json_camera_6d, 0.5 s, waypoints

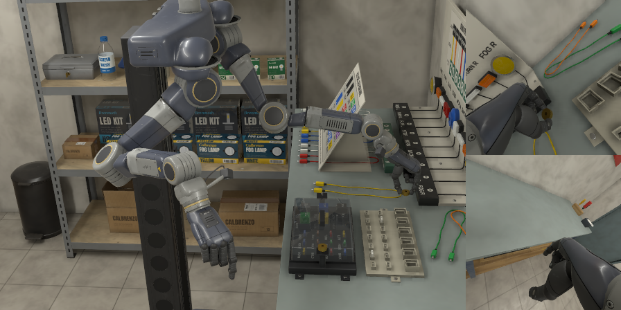R -28 248 1462, 5 90 44, 56 34 -76, 50, tips 15 2 124, 15 91 126, 6 43 74, -10 40 66, -21 39 59. L 544 112 2020, 5 90 43, -97 -5 22, 9, tips 15 -28 124, 15 -61 126, 7 -44 70, -10 -40 62, -21 -40 55. Base. Camera 1035, -5 -90 -43
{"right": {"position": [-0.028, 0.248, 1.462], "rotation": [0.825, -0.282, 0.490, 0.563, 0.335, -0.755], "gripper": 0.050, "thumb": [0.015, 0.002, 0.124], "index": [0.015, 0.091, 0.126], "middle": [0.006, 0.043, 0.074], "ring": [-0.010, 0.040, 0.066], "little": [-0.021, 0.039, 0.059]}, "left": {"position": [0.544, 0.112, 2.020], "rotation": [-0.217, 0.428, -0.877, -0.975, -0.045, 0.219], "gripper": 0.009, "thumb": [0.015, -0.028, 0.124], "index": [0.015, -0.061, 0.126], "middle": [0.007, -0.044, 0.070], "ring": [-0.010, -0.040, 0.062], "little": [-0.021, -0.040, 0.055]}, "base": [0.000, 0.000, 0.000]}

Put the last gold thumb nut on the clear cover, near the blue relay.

{"right": {"position": [-0.028, 0.249, 1.462], "rotation": [0.825, -0.281, 0.490, 0.563, 0.335, -0.756], "gripper": 0.051, "thumb": [0.015, 0.002, 0.124], "index": [0.015, 0.091, 0.126], "middle": [0.006, 0.043, 0.074], "ring": [-0.010, 0.040, 0.066], "little": [-0.021, 0.039, 0.059]}, "left": {"position": [0.489, 0.053, 1.981], "rotation": [0.061, 0.427, -0.902, -0.997, 0.071, -0.034], "gripper": 0.000, "thumb": [0.016, -0.039, 0.122], "index": [0.017, -0.049, 0.122], "middle": [0.007, -0.044, 0.064], "ring": [-0.010, -0.041, 0.057], "little": [-0.021, -0.041, 0.052]}, "base": [0.000, 0.000, 0.000]}
